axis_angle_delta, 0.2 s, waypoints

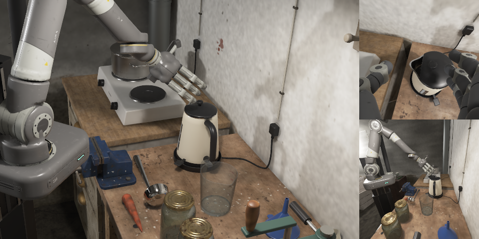R 286 589 299, 44 60 -67, 80 -59 0, 102, tips 0 -64 176, 30 64 178, 0 61 179, -30 72 178. Camera 903 -961 1102, -33 80 -49, 91 40 5

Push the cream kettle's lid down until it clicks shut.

position: -1.8 -2.5 3.6; rotation: 0.88 -0.45 0.18 2.6; gripper: 15.1; thumb: 0.0 -2.7 0.0; index: 0.0 2.6 0.0; middle: 0.0 2.9 -0.1; ring: 0.0 1.9 0.0
